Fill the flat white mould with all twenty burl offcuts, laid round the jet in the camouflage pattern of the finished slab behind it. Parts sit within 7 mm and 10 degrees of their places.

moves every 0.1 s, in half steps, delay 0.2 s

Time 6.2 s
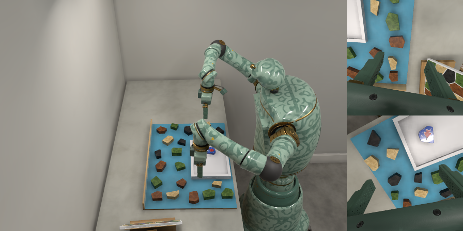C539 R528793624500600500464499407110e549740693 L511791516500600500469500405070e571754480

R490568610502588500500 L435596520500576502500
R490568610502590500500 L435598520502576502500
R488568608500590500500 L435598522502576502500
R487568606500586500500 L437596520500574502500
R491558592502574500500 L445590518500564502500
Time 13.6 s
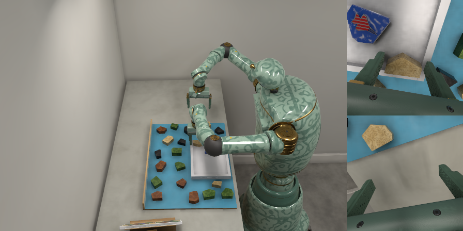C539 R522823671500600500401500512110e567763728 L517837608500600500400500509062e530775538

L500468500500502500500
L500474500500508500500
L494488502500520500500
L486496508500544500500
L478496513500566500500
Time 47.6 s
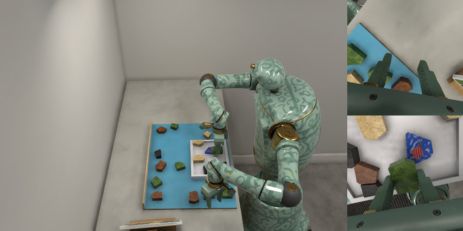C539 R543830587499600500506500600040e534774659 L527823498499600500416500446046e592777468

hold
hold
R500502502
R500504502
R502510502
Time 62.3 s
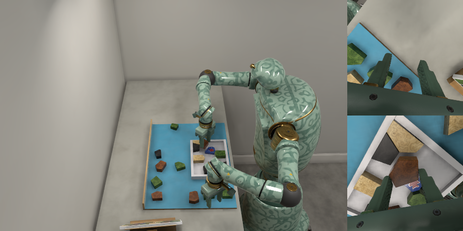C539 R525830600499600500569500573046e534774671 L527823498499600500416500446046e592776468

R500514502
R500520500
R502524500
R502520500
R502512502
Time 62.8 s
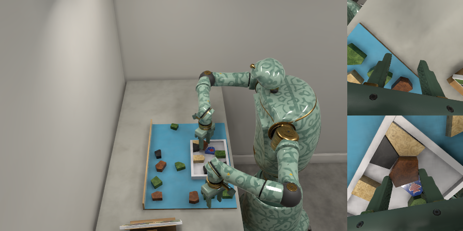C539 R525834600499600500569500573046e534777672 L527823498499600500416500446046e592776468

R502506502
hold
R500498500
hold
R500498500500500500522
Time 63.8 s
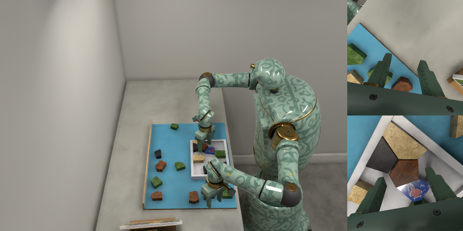C539 R525837600500600500569500572068e534778672 L527823498499600500416500446046e592776468

R500468502
R502474514500504500500
R505488530500512500500
R506494564500524500500
R509496600500536500500
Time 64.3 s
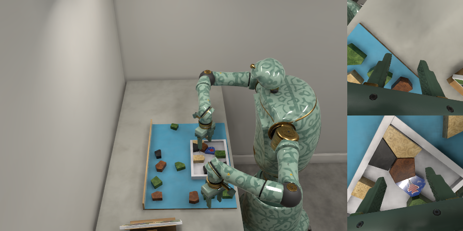C539 R525832605499600500574500568068e534775675 L527823498499600500416500446046e592776468

R514498620498544498500
R514500628500546498500
R514502630502548500500
R514504626500546500500
R512514610500540498500
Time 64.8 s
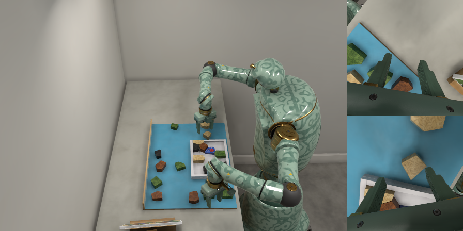C539 R528832635499600499594501535068e545777706 L527823498499600500416500446046e592776468

R509522586502532498500
R506520550502520498500 L500500500
R503514520
R502508506502502500500
hold
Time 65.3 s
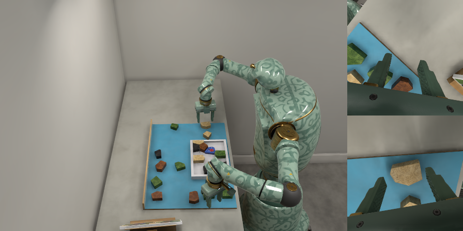C539 R530836655500600499599500512068e557781722 L527823498499600500416500446046e592776468

hold
hold
R500510500
R500522500
R500522500
R500516500
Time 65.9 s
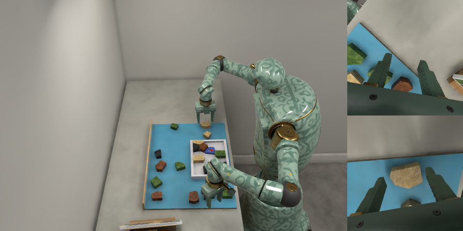C539 R530838655500600500599500511068e557782722 L527823498499600500416500446046e592776468

R500508500
hold
R502500500
hold
R500500500500498500485
hold
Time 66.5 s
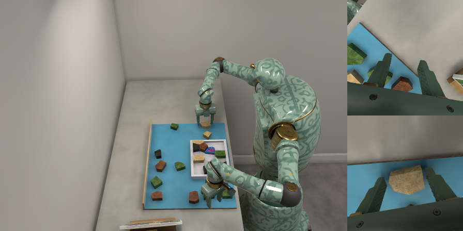C539 R530841655500600500599500511068e557783722 L527823498499600500416500446046e592776468

hold
R502498500
R502494500
R500478500
R500460500
R502452498
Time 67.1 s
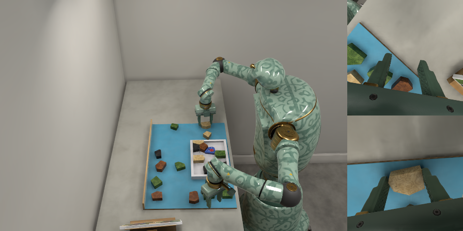C539 R530840655500600500599500512056e557782722 L527823498499600500416500446046e592776468

R504454488500502500500
R509468460500504500500
R514484430500504500500
R517494405500504500500
R520498391498506500500
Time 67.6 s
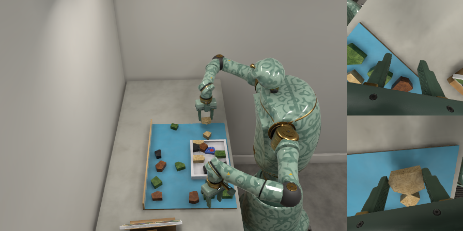C539 R531830648500600500599500510056e551778715 L527823498499600500416499446046e592776468

R522498387498506500500
R520498387498506500500
R520500387498506500500
R522500385498506500500
R522498385498506502500
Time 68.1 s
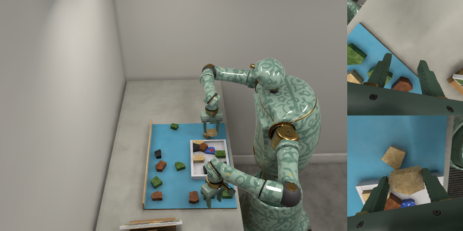C539 R537830618500600500600500505056e537781687 L527823498499600500416499446046e592776468

R522498387500508502500
R521500393500506500500
R517502403498506500500
R512502432
R505500464
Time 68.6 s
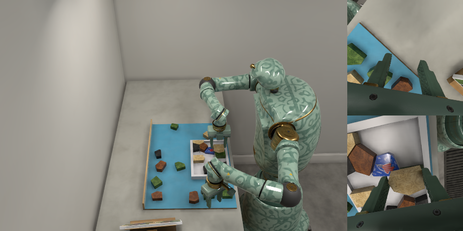C539 R543830588500600501600500499056e534781656 L527823498499600500416499446046e592776468

R502500486
hold
hold
hold
R498500500500502500500
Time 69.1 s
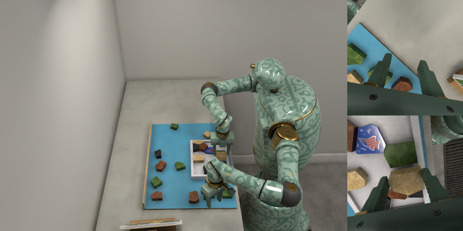C539 R544830580500600500600500497056e535782652 L527823498499600500416500446046e592776468

R496504500
R498510500
R500516500
R500522500
R500526500
R500522500
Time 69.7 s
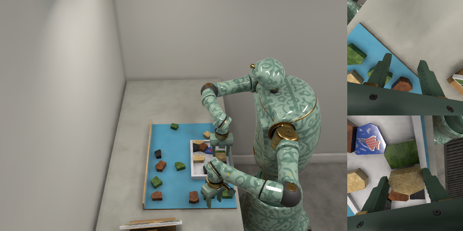C539 R543833580500600500600500496056e535784652 L527823498499600500416500446046e592776468

R502516500
hold
hold
hold
R500498500500500502510 L502498500500500500523
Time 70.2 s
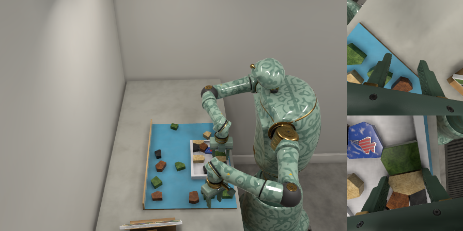C539 R543838580500600500600500496056e535786652 L527823498499600500416500446046e592776468

R500500500500500502505
hold
hold
R502488502 L500502508500504500500
R502470502 L499506520500512502500
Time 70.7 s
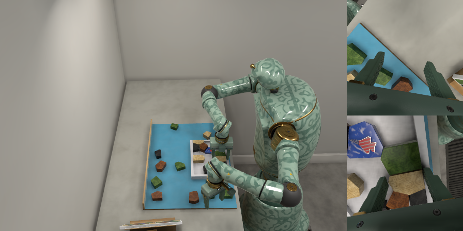C539 R543838580499600500600501496061e535786652 L527823498499600500416500446069e592776468

R500464502 L495514546500532502500
R500472506500498498500 L491524582500558500500
R493480528500486500500 L489536600500568500500
R486484560500470500500 L491546596500564500500
R481488587500454500500 L494542570500548500500
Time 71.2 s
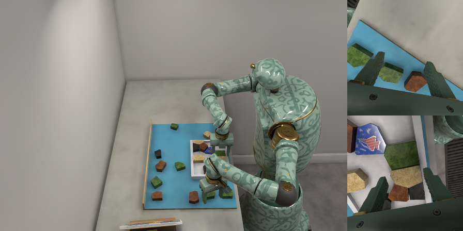C539 R543831581499600500600501499061e534781654 L525828511499600500403499476069e583776471

R477490607500444500500 L497526536500524502500
R476490617502440500500 L500512512
R476492619502438500500
R474490619502438500500 L502500500502500500500
R474490619502438500500
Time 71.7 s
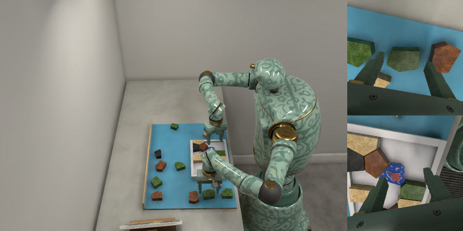C539 R537828608499600499589501546061e536775684 L524836524499600500400499505069e576778473

R474492621502438500500
R474492621502438500500
R474490619502438500500
R474490619502438500500
R474490617502440500500
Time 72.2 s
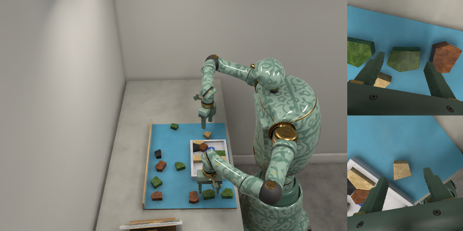C539 R529826641499600499548501588061e551768714 L524836524499600500400499505069e576778473

R474492611502442500500
R479494589502454500500
R488496554502472500500
R495498526502486500500
R498498510
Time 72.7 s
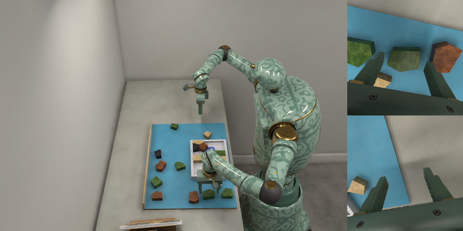C539 R523824669499600499499501600061e566766728 L524836524499600500400499505069e576778473

hold
hold
hold
L500510500
L500522500
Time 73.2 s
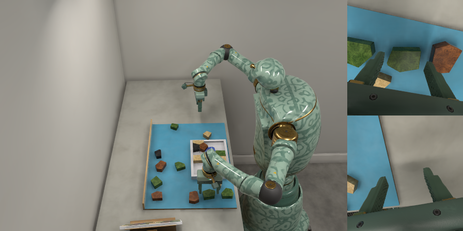C539 R522823671499600500495500600061e567766729 L524836524499600500400499505069e576778473

L500524500
L500518500
L502510500
hold
hold
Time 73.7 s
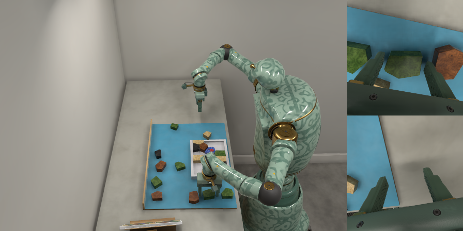C539 R522823671499600500496500600061e567766728 L524841524499600500400499505069e576780474

L500498500500500500486
hold
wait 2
L502496500500500500496
L502478500
L500460502
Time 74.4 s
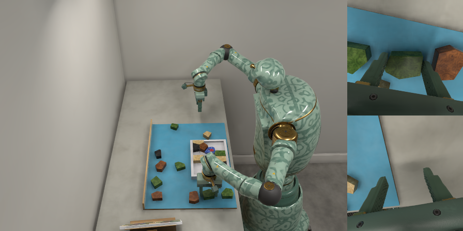C539 R522823671499600500496500600061e567766728 L524841524499600500400499505058e576780474

L500452506
L498452514
L495468542498504500500e465482517
L492486574498506500500e441482532
L489494600500506500500e424484549
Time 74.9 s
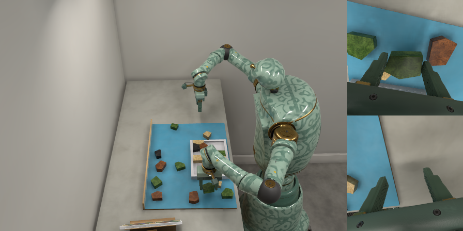C539 R522823671499600500496500600061e567766728 L523830529499600500400499506058e572776475

L488498614502508500500
L488500618502508500500
L486500621500508500500
L486500621500508500500
L488500620502508500500
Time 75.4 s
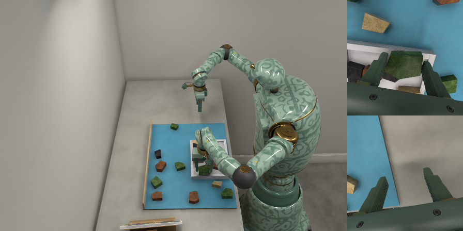C539 R522823671499600500496500600061e567766728 L519829559499600499401499513058e549772494

L490500614502508502500
L489502604502506502500
L492502574502504500500
L495502540
L498500514502502502500
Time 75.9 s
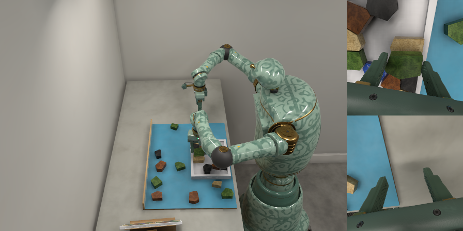C539 R522823671499600500496500600061e567766728 L516830588500600499402500520058e535771518

hold
L500498500500500500500
hold
hold
L502500500
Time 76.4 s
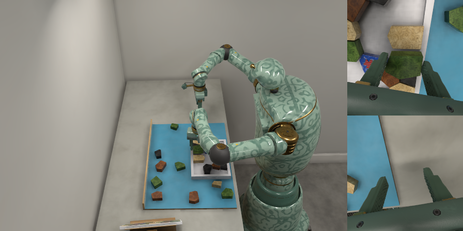C539 R522823671499600500496500600061e567766728 L516830590499600500402499520058e534771520

hold
hold
L502500498
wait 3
L500500502
L500504502
L502510502
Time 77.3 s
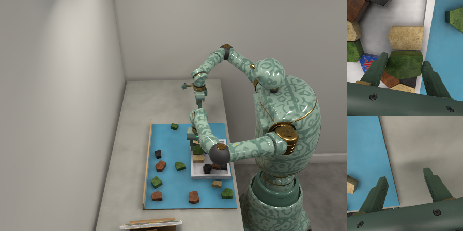C539 R522823671499600500496500600061e567766728 L516830590499600500402499520058e534772520

L502514500
L502520500
L500524500
L500520500
L500512500
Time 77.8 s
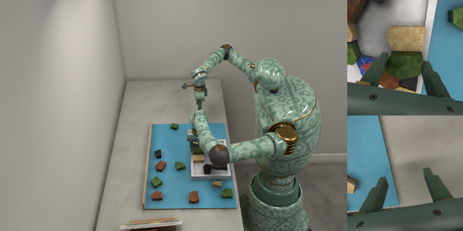C539 R522823671499600500496500600061e567766728 L516834590499600499402499520058e534775520

L500504500
hold
hold
L502500500500500500510
L502500500500500500504
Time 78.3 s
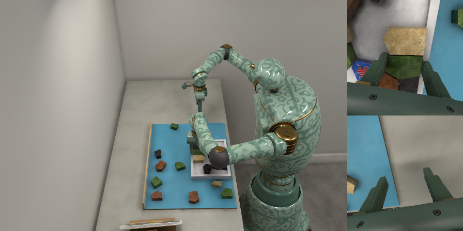C539 R522823671499600500496500600061e567766728 L516837590499600500402499520058e534776520

hold
hold
L500490498
L500472500
L496466496500498500500
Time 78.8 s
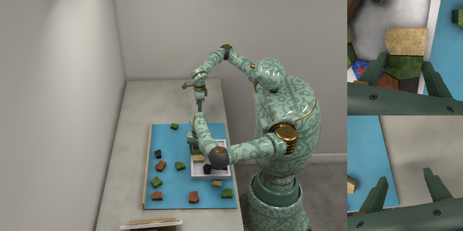C539 R522823671499600500496500600061e567766728 L516836590499600500402499520062e534776520

L488478488500494500500
L463490473500486500500
L432496450500474500500
L412498433500464500500
L402498425500460500500
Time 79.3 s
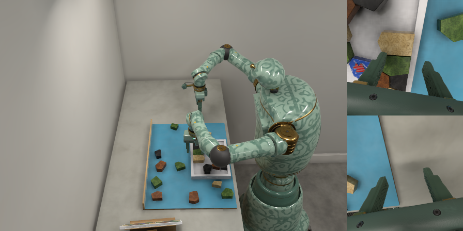C539 R522823671499600500496500600061e567766728 L507831584499600500400499509062e535773517

L397498423500458502500
L395500423500458502500
L395500423500456502500
L395500423500458502500
L404506429498462502500
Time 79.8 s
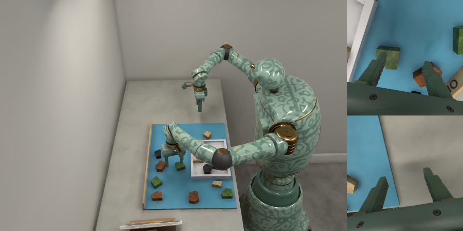C539 R522823671499600500496500600061e567766728 L479831562500600501405500469062e535774517

L420516443498466502500
L445518460498476502500
L473516481
L492508494498496504500
hold
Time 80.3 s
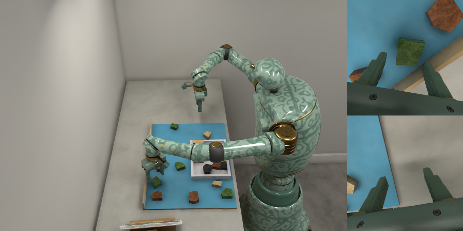C539 R522823671499600500496500600061e567766728 L461835549501600500416501446062e531779532

L500500500
hold
hold
hold
hold
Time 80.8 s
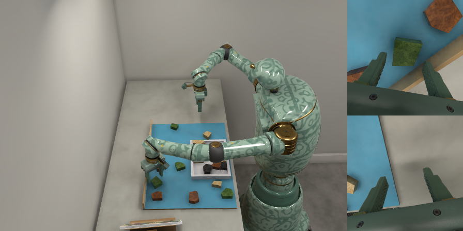C539 R522823671499600500496500600061e567766728 L460835549499600500416499445062e531779531

L500498500
hold
hold
L500498500500500500492
hold
hold
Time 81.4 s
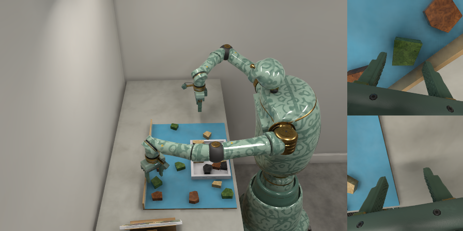C539 R522823671499600500496500600061e567766728 L460835549499600500417499445062e531779532

hold
L502500500
L502510500500502500500
L502520500
L502520502
L502516500
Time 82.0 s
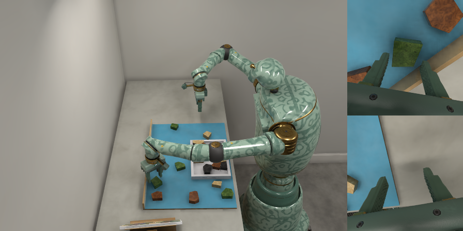C539 R522823671499600500496500600061e567766728 L460838549499600500416499446054e531780532

L502508500
hold
hold
L500498500500500500485
hold
L502500500
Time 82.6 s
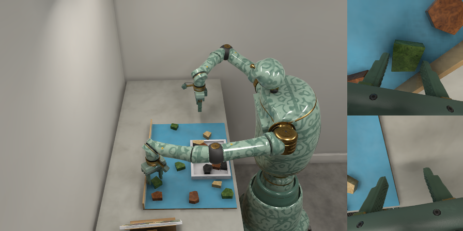C539 R522823671499600500496500600061e567766728 L460840549499600500416499446054e531781532

hold
L502496500
L502480500
L500460500
L504450500500504500500
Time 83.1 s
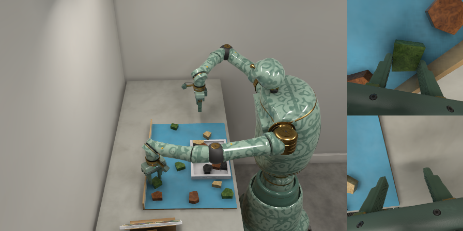C539 R522823671499600500496500600061e567766728 L460839549499600500416499446042e531781532

L510452502500510500500
L526468505500530500500
L546484509502552500500e514486434
L562494510502570498500
L572498512500580498500
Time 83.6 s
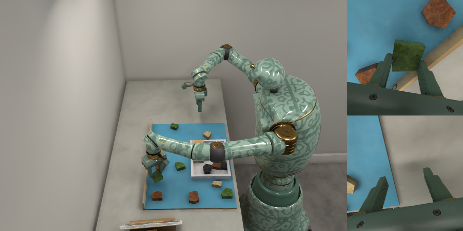C539 R522823671499600500496500600061e567766728 L464829550499600500408499461042e533775522

L574498514500584498500
L574500514500584498500
L576500514500586498500
L577500516500586498500
L575500516500586498500
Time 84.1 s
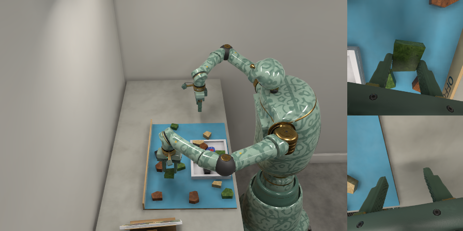C539 R522823671499600500496500600061e567766729 L486828554498600500410499544042e540778506

L575500516500586498500
L574498514500584498500
L574500514500584498500
L570500514502582498500
L564502512502574498500
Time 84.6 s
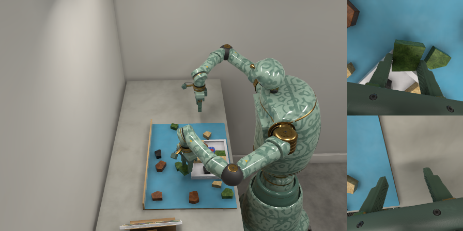C539 R522823671499600500496500600061e567766728 L504828557498600500462500593042e546782498

L546502509500550498500
L524502505500528500500
L510500504500512500500
hold
hold
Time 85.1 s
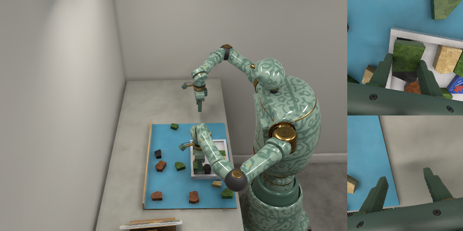C539 R522823671499600500496500600061e567766728 L516829560499600500511500599042e548784495

hold
L502502500500502500500
L502504500
L502510500
L502516500
L502522500
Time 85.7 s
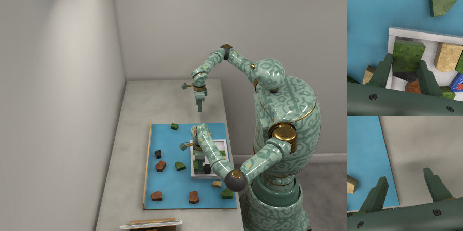C539 R522823671499600500496500600061e567766728 L516830560499600500512500599042e548785495

L500524500
L500520500
L502514500
hold
hold
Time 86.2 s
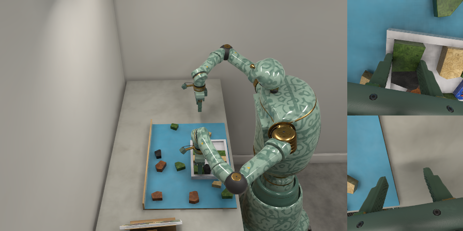C539 R522823671499600500496500600061e567766728 L516836560499600500512500599042e548789495

hold
L500500500500500500527
hold
hold
hold
L502488500
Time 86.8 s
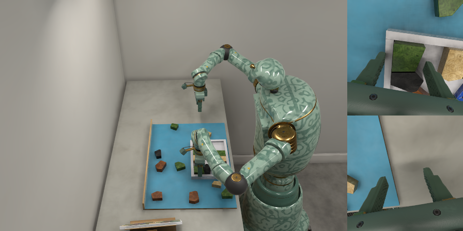C539 R522823671499600500496500600061e567766728 L516836560499600500512500599069e548789495

L500472500
L494468500500502500500
L486482504
L460494511500506500500
L427496520500512500500
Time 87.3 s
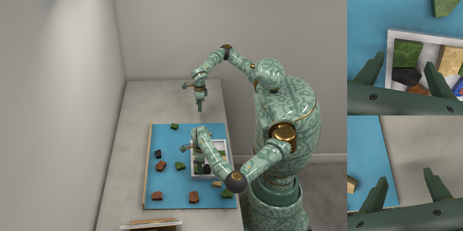C539 R522823671499600500496500600061e567766728 L514831560499600500513500599069e547786496

L405498527500514500500
L393498531500516500500
L389500532500516502500
L387500532500516504500
L395506531500516504500
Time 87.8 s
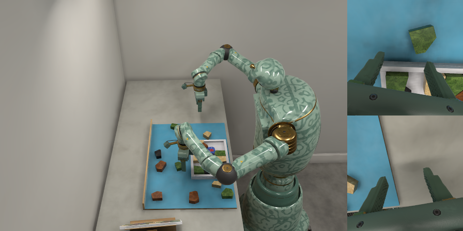C539 R522823671499600500496500600061e567766728 L492830566501600500525500597069e536788515

L413516527500514504500
L440522516498510502500
L472518507
L490510502
hold
